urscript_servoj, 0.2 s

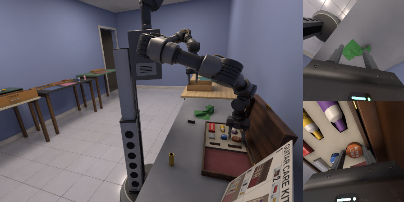R joints 70 28 -105 72 -62 -9 -105, 539 -269 35, -1 0 -100, 86 -51 -1, 53. L joints 109 41 -125 132 -64 -4 101, 399 281 253, 1 0 -100, 97 26 1, 59. Torso joints 893. Base. Camera 125 -1067 546, -7 95 -32, 100 5 -6
servoj([1.2210, 0.4908, -1.8239, 1.2591, -1.0828, -0.1608, -1.8358]) # right
rq_move(132) # right
servoj([1.9054, 0.7076, -2.1795, 2.2984, -1.1151, -0.0617, 1.7628]) # left
rq_move(117) # left
set_torso([0.893])
set_base([0.000, 0.000, 0.0000])

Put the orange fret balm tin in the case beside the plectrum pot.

servoj([1.2380, 0.5030, -1.8167, 1.2917, -1.1008, -0.1695, -1.8152]) # right
rq_move(129) # right
servoj([1.9058, 0.7077, -2.1794, 2.2999, -1.1153, -0.0622, 1.7640]) # left
set_base([0.000, 0.000, -0.0002])
